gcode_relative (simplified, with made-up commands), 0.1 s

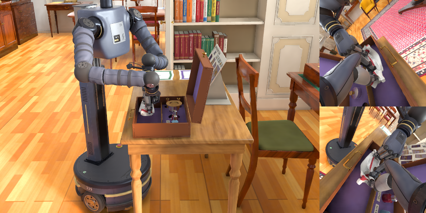R 486 -281 90, 0 0 -100, -50 87 1, 0, tips 15 37 124, 24 51 125, 7 52 125, -10 43 56, -22 42 51. L 414 -191 91, 0 0 -100, -50 86 0, 0, tips 15 -34 125, 24 -50 126, 7 -49 126, -10 -43 56, -22 -41 51. Base. Camera 1270 -1564 742, -45 80 -39, 87 49 -2

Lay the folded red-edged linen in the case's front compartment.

T1 G91 G1 X0.6 Y0.3 Z-5.9
T2 G91 G1 X1.5 Y0.5 Z-5.7 A0.0 B0.0 C0.0 S0.0
